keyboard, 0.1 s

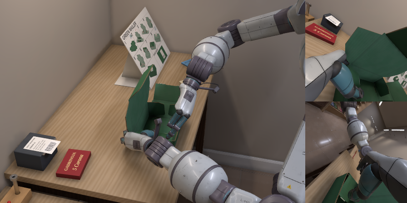R 78 912 1219, -47 88 -6, -17 -16 -97, 53, tips 21 8 153, 21 109 155, 9 54 93. L -31 965 1264, 23 37 90, 96 -23 -15, 79, tips 20 -9 153, 29 -108 155, 6 -108 154. Base. Camera 1028, 0 54 84, 100 -1 0

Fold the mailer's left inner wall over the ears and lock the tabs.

R> a2 f5 s1 x3 thumb 1 3 0 index 0 -3 0 L> z2 thumb 0 1 0 index 1 -2 -1
